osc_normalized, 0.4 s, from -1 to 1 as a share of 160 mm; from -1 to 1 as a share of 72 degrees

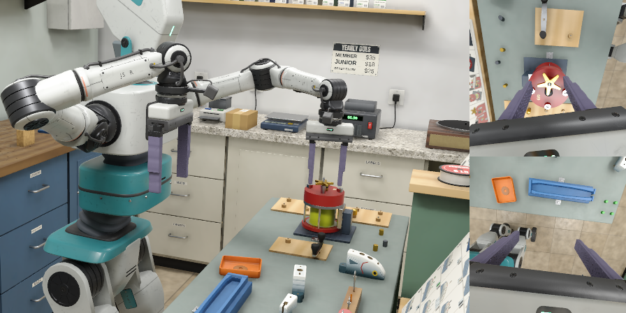R 320 -340 271, 0 0 -100, 0 -100 0, 128. L 554 218 164, 0 0 -100, -97 -23 0, 71. Base. Camera 877 -1585 654, -31 92 -23, 94 33 5

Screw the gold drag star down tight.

[0.000, 0.000, 0.000, 0.000, 0.000, 0.000, -1.00, 0.000, -0.002, 0.001, -0.001, -0.001, 0.010, 0.32, 0.000, 0.000, 0.000]
